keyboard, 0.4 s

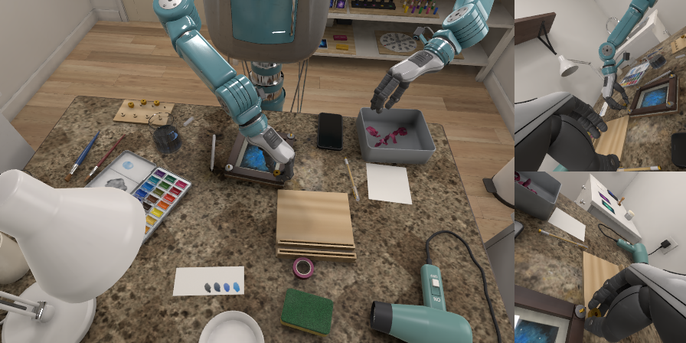R 48 608 459, 0 100 0, 80 0 -60, 10, tips 16 33 124, 24 57 126, 6 58 125. L 300 486 566, -29 94 -18, 78 34 52, 36, tips 14 -21 124, 21 -72 126, 4 -72 125. Base. Camera 672, 0 80 60, 100 0 0

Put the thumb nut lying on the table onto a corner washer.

R> d3 w1 x10 thumb -1 -3 0 index 0 1 1 middle 0 1 0
